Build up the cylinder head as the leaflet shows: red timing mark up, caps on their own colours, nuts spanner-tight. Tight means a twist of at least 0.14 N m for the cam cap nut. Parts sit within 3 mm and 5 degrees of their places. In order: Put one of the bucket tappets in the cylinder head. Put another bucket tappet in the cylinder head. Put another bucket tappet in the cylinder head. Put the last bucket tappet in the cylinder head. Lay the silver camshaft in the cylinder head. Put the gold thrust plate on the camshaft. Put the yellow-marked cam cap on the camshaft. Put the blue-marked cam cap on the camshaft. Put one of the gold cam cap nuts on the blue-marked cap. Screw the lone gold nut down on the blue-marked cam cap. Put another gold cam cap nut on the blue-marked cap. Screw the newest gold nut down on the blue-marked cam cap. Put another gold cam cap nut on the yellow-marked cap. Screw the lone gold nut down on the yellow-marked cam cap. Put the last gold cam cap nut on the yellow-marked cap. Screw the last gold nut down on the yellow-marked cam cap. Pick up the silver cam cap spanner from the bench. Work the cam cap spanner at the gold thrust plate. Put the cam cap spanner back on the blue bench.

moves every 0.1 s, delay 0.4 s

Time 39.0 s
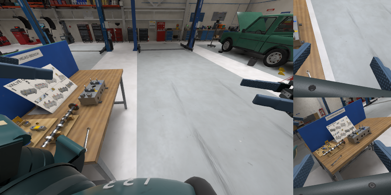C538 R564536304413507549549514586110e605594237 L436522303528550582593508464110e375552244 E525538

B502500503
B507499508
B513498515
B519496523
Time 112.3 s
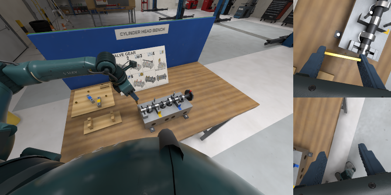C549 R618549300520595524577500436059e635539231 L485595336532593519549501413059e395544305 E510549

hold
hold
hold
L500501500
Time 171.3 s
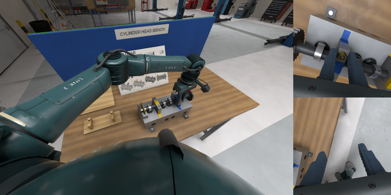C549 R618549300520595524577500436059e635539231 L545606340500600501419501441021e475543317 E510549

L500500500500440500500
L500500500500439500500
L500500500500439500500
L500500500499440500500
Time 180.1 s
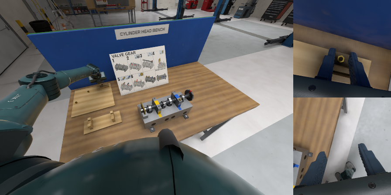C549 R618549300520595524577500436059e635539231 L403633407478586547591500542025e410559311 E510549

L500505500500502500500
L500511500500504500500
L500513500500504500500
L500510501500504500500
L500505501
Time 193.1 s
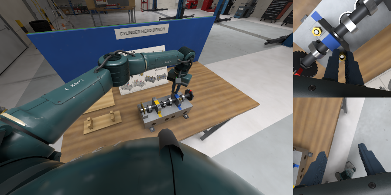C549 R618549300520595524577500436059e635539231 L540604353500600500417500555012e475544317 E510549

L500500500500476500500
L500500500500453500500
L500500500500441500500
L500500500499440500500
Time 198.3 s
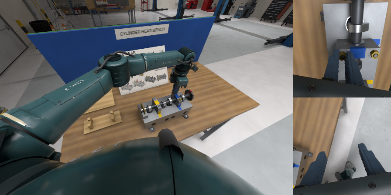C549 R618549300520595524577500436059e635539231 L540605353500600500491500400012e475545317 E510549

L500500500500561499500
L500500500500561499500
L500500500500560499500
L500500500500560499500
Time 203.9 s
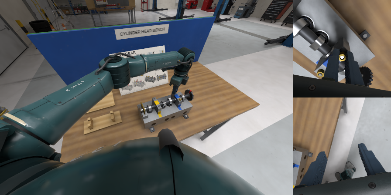C549 R618549300520595524577500436059e635539231 L540605353500600500566500575012e475546316 E510549

L500500500500560500500
L500500500500561499500
L500500500500560499500
L500500500501560499500
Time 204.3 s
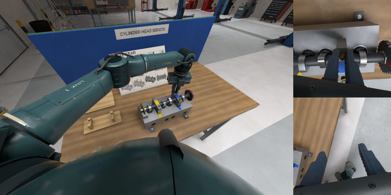C549 R618549300520595524577500436059e635539231 L540605353500600500600500498012e475546316 E510549

L500500500501561499500
L500500500500561499500
L500500500500560499500
L500500500500560499500
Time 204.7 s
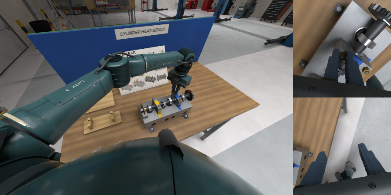C549 R618549300520595524577500436059e635539231 L540605353500600500563500422012e475545316 E510549

L500500500500560499500
L500500500500560499500
L500500500500561499500
L500500500501561499500
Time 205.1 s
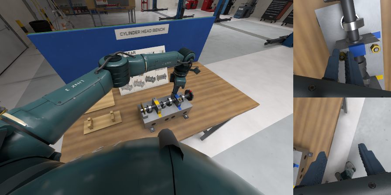C549 R618549300520595524577500436059e635539231 L540605353500600500481500402012e475545317 E510549

L500500500501561499500
L500500500500560499500
L500500500500560499500
L500500500500556499500
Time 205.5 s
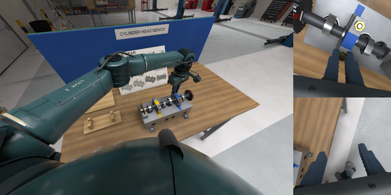C549 R618549300520595524577500436059e635539231 L540605353500600500412500452012e475545316 E510549

L500500500500536499500
L500500500500514499500
hold
hold
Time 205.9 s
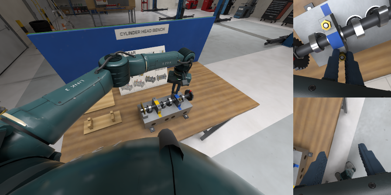C549 R618549300520595524577500436059e635539231 L540606353500600500407500536012e475545316 E510549

L500500500500500499510
L500500500500500500509
hold
hold
L500500500500487499500
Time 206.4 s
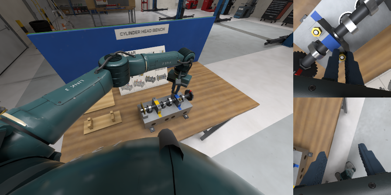C549 R618549300520595524577500436059e635539231 L540606353500600500416500555012e475545317 E510549

L500500500500464500500
L500500500499446500500
L501499500499441500500
L500500500500440500500
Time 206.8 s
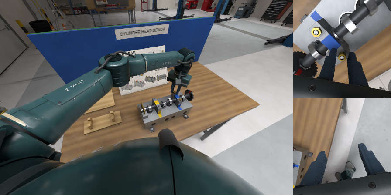C549 R618549300520595524577500436059e635539231 L540606353500600500416500555021e475545316 E510549

L500500500500440501500
L500500500499439501500
L500499500499439500500
L500500500500439500500
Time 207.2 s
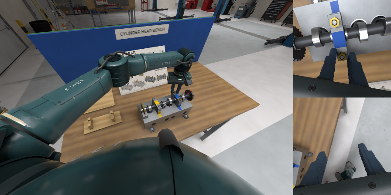C549 R618549300520595524577500436059e635539231 L540605353501600500400501493021e475545317 E510549

L500500501500439501500
L500500500500440501500
L500500500500440501500
L500500500500439500500
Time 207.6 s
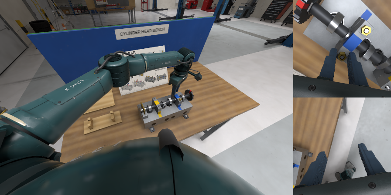C549 R618549300520595524577500436059e635539231 L540605353500600500442500419021e475545317 E510549

L500500500499440500500
L500500500499440500500
L500500500500439501500
L500500499500439501500
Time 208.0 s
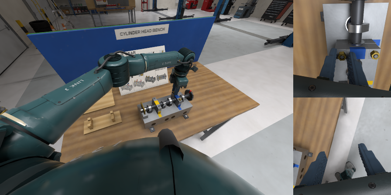C549 R618549300520595524577500436059e635539231 L540605353500600501525501403021e475545317 E510549

L500500500500440501500
L500500500499440500500
L500500500499439500500
L499500500500439501500e501504500
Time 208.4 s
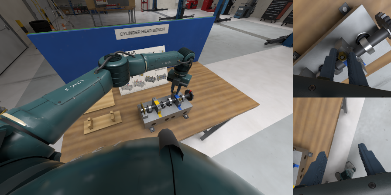C549 R618549300520595524577500436059e635539231 L540605353500600500590500457021e475545317 E510549

L500500500500440501500
L500500500500440501500
L500499500500440501500
L500500500499452500500
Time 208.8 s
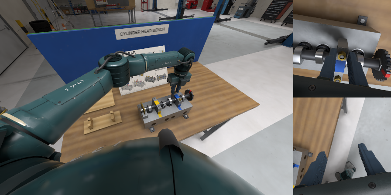C549 R618549300520595524577500436059e635539231 L540605353500600500591500541021e475545317 E510549

L500500500500475500500
L499500500500493500500
hold
hold
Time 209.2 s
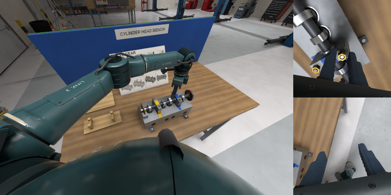C549 R618549300520595524577500436059e635539231 L540605353499600500527500596021e476546316 E510549

L500500500500501500479
hold
L500500500500500500500
hold
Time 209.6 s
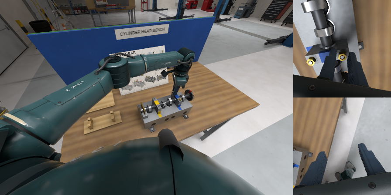C549 R618549300520595524577500436059e635539231 L540605353500600500506500600021e475546317 E510549

hold
hold
hold
hold
L500500500500513500500
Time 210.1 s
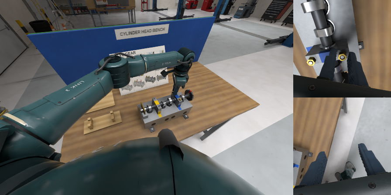C549 R618549300520595524577500436059e635539231 L540605353500600500506500600021e475546317 E510549

L500500500500536500500
L500500500500554500500
L500500500500560499500
L500500500500560499500
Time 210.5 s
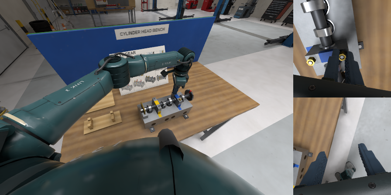C549 R618549300520595524577500436059e635539231 L540605353500600500506500600012e475546316 E510549

L500500499500560499500
L500500499501560499500
L500500499501561499500
L500500499500561499500
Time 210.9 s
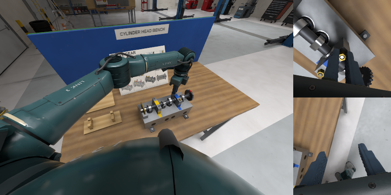C549 R618549300520595524577500436059e635539231 L540605353499600500566501575012e476546316 E510549

L500500499500561500500
L500500499500560499500
L500500499500560499500
L500500500500561499500
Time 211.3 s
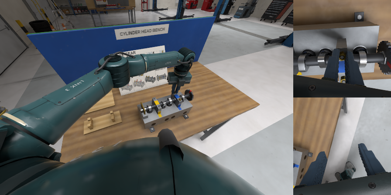C549 R618549300520595524577500436059e635539231 L540605353500600501600500498012e475545316 E510549

L499500500500560499500
L499500500500560499500
L499500500500560499500
L499500500500560499500
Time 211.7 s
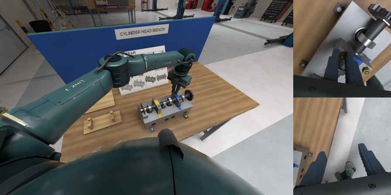C549 R618549300520595524577500436059e635539231 L540605353500600500563500422012e475545316 E510549

L499500500501560499500
L499500500501560499500
L500500500501560500500
L500500500500560500500
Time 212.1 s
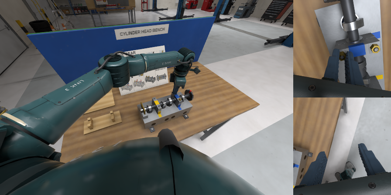C549 R618549300520595524577500436059e635539231 L540605353500600500480500402012e475545317 E510549

L500500500500561499500
L500500500500561499500
L500500500500560499500
L500500500501547499500
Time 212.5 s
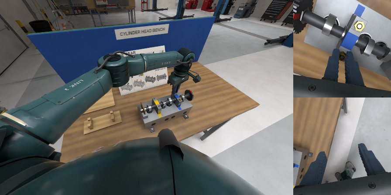C549 R618549300520595524577500436059e635539231 L540605353500600500413500451012e475545317 E510549

L500500500500524499500
L500500500500507500500
hold
hold
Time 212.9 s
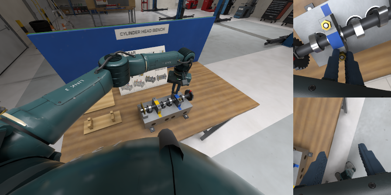C549 R618549300520595524577500436059e635539231 L540605353500600499407500536012e475545316 E510549

L500500500500500500510
L500500500500500500509
hold
hold
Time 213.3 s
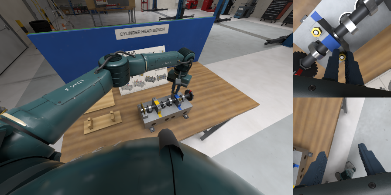C549 R618549300520595524577500436059e635539231 L540605353500600500417500555012e475545317 E510549

L500500500500487500500
L500500500500464500500
L500500500500446500500
L500500500500440500500
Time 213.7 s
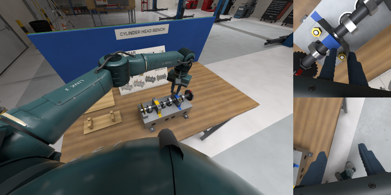C549 R618549300520595524577500436059e635539231 L540605353500600500417500555021e475545317 E510549

L500500500499440500500
L500500500499440501500
L500500500499440501500
L501500500500439501500
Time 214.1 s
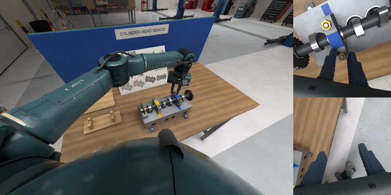C549 R618549300520595524577500436059e635539231 L540605353500600500401500514021e475545317 E510549

L500500501500439500500
L500500500500439500500
L500500500500439500500
L500500500500440501500
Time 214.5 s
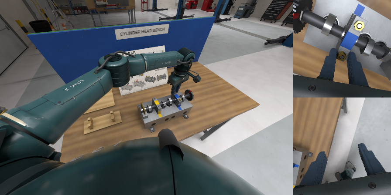C549 R618549300520595524577500436059e635539231 L540605353500600500425500434021e475545317 E510549

L500500500499440501500
L500500500499440501500
L500500500500440500500
L500500500500440501500
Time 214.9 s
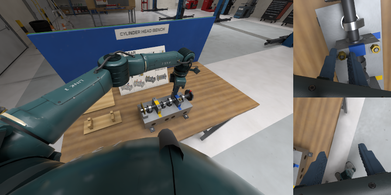C549 R618549300520595524577500436059e635539231 L540605353501600500504500400021e475545317 E510549

L500500500500439501500
L500500499500439501500
L500500500500439500500e498505500
L499500500500440500500
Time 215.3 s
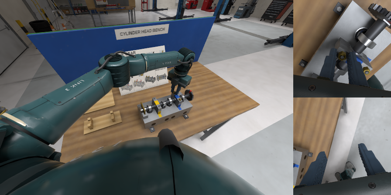C549 R618549300520595524577500436059e635539231 L540605353500600500578500438021e475545317 E510549

L499501500499440501500
L500500500499440501500
L501500500500440501500
L500500500500439501500
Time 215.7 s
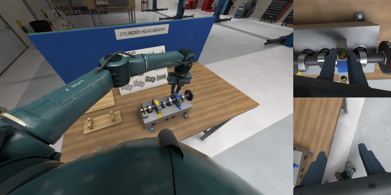C549 R618549300520595524577500436059e635539231 L540605353500600500598500521021e475545316 E510549

L500500500500452500500
L500500500500476500500
hold
hold
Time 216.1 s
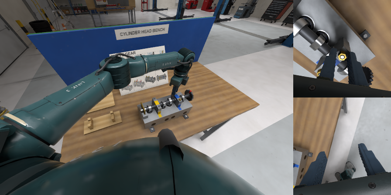C549 R618549300520595524577500436059e635539231 L540606353499600500548500588021e476546316 E510549

L500500500500500500479
hold
hold
hold
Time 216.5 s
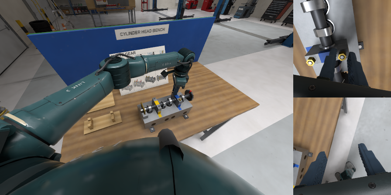C549 R618549300520595524577500436059e635539231 L540606353500600500506500600021e476547316 E510549

L500500500500505500500
L500500500500525500500
L500500500500546499500
L500500500500557499500
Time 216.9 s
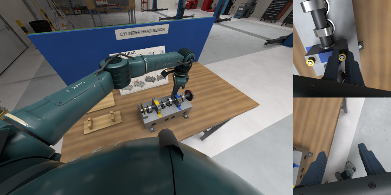C549 R618549300520595524577500436059e635539231 L540606353500600500505500600012e476547316 E510549

L500500500500560499500
L500500500500561500500
L500500500500561499500
L500500500500560499500
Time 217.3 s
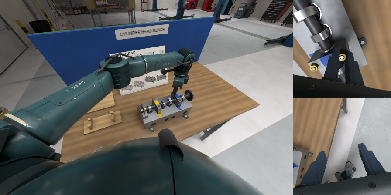C549 R618549300520595524577500436059e635539231 L540606353500600500548500588012e475546316 E510549

L500500500501560499500
L500500500501560499500
L500500500500561499500
L500500500500560499500
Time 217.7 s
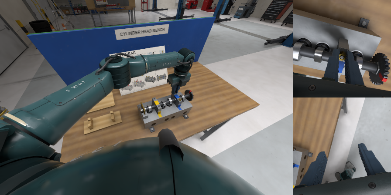C549 R618549300520595524577500436059e635539231 L540606353499600500595501530012e476546316 E510549

L500500500500560499500
L500500500500560499500
L500500500500561499500
L500500500500561499500
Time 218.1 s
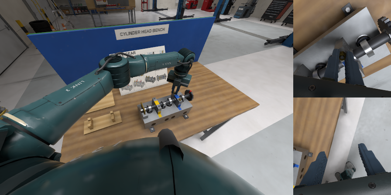C549 R618549300520595524577500436059e635539231 L540606353499600500585501447012e475546316 E510549

L500500500500557499500
L500500500500536499500
L500500500500514499500
hold
